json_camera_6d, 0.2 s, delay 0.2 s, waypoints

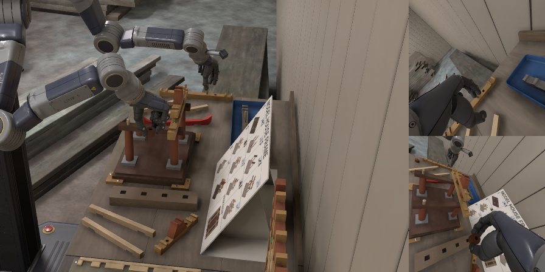R -144 -17 1504, -3 85 52, 77 -31 55, 18, tips 15 29 124, 24 62 125, 6 63 125, -10 43 56, -22 42 51. L 19 -194 2093, -3 85 52, -41 47 -78, 38, tips 16 -20 124, 24 -73 126, 7 -73 125, -10 -40 66, -22 -39 59. Base. Camera 1026, 3 -85 -52
{"right": {"position": [-0.144, -0.017, 1.504], "rotation": [-0.631, -0.422, 0.651, 0.775, -0.311, 0.550], "gripper": 0.018, "thumb": [0.015, 0.029, 0.124], "index": [0.024, 0.062, 0.125], "middle": [0.006, 0.063, 0.125], "ring": [-0.010, 0.043, 0.056], "little": [-0.022, 0.042, 0.051]}, "left": {"position": [0.019, -0.194, 2.093], "rotation": [0.910, 0.236, -0.341, -0.414, 0.465, -0.782], "gripper": 0.038, "thumb": [0.016, -0.020, 0.124], "index": [0.024, -0.073, 0.126], "middle": [0.007, -0.073, 0.125], "ring": [-0.010, -0.040, 0.066], "little": [-0.022, -0.039, 0.059]}, "base": [0.000, 0.000, 0.000]}

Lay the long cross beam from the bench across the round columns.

{"right": {"position": [-0.144, -0.017, 1.504], "rotation": [-0.631, -0.422, 0.651, 0.775, -0.311, 0.550], "gripper": 0.003, "thumb": [0.016, 0.038, 0.122], "index": [0.023, 0.059, 0.124], "middle": [0.006, 0.058, 0.123], "ring": [-0.010, 0.043, 0.057], "little": [-0.021, 0.041, 0.051]}, "left": {"position": [-0.016, -0.221, 2.138], "rotation": [0.990, 0.094, -0.107, -0.140, 0.514, -0.846], "gripper": 0.038, "thumb": [0.016, -0.020, 0.124], "index": [0.024, -0.074, 0.126], "middle": [0.007, -0.072, 0.125], "ring": [-0.010, -0.040, 0.066], "little": [-0.021, -0.039, 0.059]}, "base": [0.000, 0.000, 0.000]}
